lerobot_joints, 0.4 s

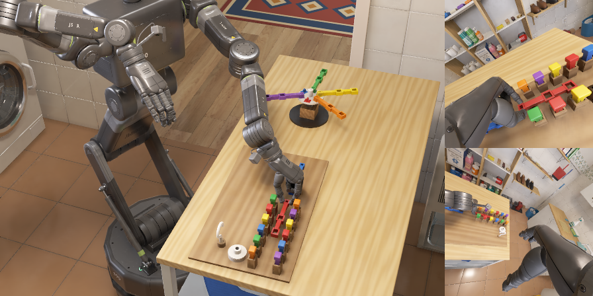R joints -13 135 30 114 107 -55 49, 433 -259 377, 0 0 -100, 100 0 0, 96, tips 15 -12 123, 21 106 124, 4 106 125, -13 107 122, -28 104 102. L joints 77 -7 -95 33 49 -58 88, 682 -9 45, 10 -18 -98, -87 -49 0, 3, tips 15 -33 124, 16 -59 125, 6 -44 69, -10 -40 61, -21 -40 55. Torso joints 375. Base. Camera 1574 -1040 1352, -58 51 -63, 68 73 -3
{"right_j1.pos": -13.3, "right_j2.pos": 134.9, "right_j3.pos": 30.5, "right_j4.pos": 114.3, "right_j5.pos": 106.6, "right_j6.pos": -54.6, "right_j7.pos": 49.4, "right_grip.pos": 100, "right_thumb_x.pos": 14.9, "right_thumb_y.pos": -12.0, "right_thumb_z.pos": 123.1, "right_index_x.pos": 21.1, "right_index_y.pos": 105.6, "right_index_z.pos": 124.2, "right_middle_x.pos": 3.9, "right_middle_y.pos": 106.3, "right_middle_z.pos": 125.3, "right_ring_x.pos": -12.6, "right_ring_y.pos": 106.7, "right_ring_z.pos": 121.6, "right_little_x.pos": -28.2, "right_little_y.pos": 104.4, "right_little_z.pos": 102.2, "left_j1.pos": 77.2, "left_j2.pos": -6.7, "left_j3.pos": -95.0, "left_j4.pos": 32.6, "left_j5.pos": 49.3, "left_j6.pos": -58.2, "left_j7.pos": 88.2, "left_grip.pos": 3, "left_thumb_x.pos": 15.3, "left_thumb_y.pos": -33.2, "left_thumb_z.pos": 124.1, "left_index_x.pos": 16.3, "left_index_y.pos": -58.7, "left_index_z.pos": 125.3, "left_middle_x.pos": 6.5, "left_middle_y.pos": -44.3, "left_middle_z.pos": 69.2, "left_ring_x.pos": -9.7, "left_ring_y.pos": -40.0, "left_ring_z.pos": 61.4, "left_little_x.pos": -20.9, "left_little_y.pos": -40.4, "left_little_z.pos": 55.3, "t1.pos": 374.7, "forward.pos": 0.0, "left.pos": 0.0, "turn_left.pos": 0.0}

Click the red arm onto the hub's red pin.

{"right_j1.pos": -13.2, "right_j2.pos": 135.1, "right_j3.pos": 30.6, "right_j4.pos": 114.3, "right_j5.pos": 106.7, "right_j6.pos": -54.6, "right_j7.pos": 49.5, "right_grip.pos": 100, "right_thumb_x.pos": 14.9, "right_thumb_y.pos": -12.0, "right_thumb_z.pos": 123.1, "right_index_x.pos": 21.1, "right_index_y.pos": 105.6, "right_index_z.pos": 124.2, "right_middle_x.pos": 3.9, "right_middle_y.pos": 106.3, "right_middle_z.pos": 125.3, "right_ring_x.pos": -12.6, "right_ring_y.pos": 106.7, "right_ring_z.pos": 121.6, "right_little_x.pos": -28.2, "right_little_y.pos": 104.3, "right_little_z.pos": 102.2, "left_j1.pos": 83.3, "left_j2.pos": 9.5, "left_j3.pos": -94.7, "left_j4.pos": 61.1, "left_j5.pos": 49.1, "left_j6.pos": -68.3, "left_j7.pos": 95.2, "left_grip.pos": 0, "left_thumb_x.pos": 17.2, "left_thumb_y.pos": -50.2, "left_thumb_z.pos": 118.5, "left_index_x.pos": 18.7, "left_index_y.pos": -42.9, "left_index_z.pos": 119.5, "left_middle_x.pos": 6.5, "left_middle_y.pos": -44.3, "left_middle_z.pos": 64.9, "left_ring_x.pos": -9.6, "left_ring_y.pos": -40.4, "left_ring_z.pos": 58.0, "left_little_x.pos": -21.0, "left_little_y.pos": -40.8, "left_little_z.pos": 52.9, "t1.pos": 374.2, "forward.pos": 0.0, "left.pos": 0.0, "turn_left.pos": 0.0}
